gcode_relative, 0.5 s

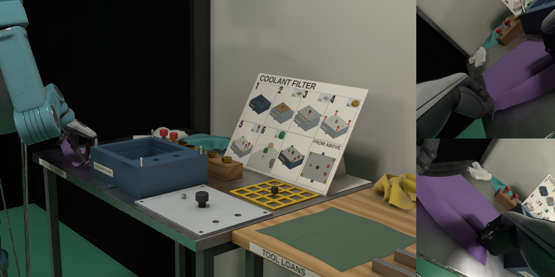R 306 -92 19, -6 1 -100, 98 -17 -6, 0, tips 15 51 120, 25 49 123, 3 56 124. L 331 101 53, -1 0 -100, -100 1 1, 0, tips 19 -43 123, 22 -56 126, 5 -47 122. Base. Camera -447 -1663 511, 60 76 -24, 79 -62 0

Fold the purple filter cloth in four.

T1 G91 G1 X16.8 Y0.8 Z39.2 A-0.2 B1.2 C4.3 S0.0
T1 M100 (index) 0.3 1.1 0.4
T1 M100 (middle) 0.7 -1.3 -0.4
T2 G91 G1 X4.1 Y5.6 Z13.0 A-0.1 B2.9 C0.0 S0.0
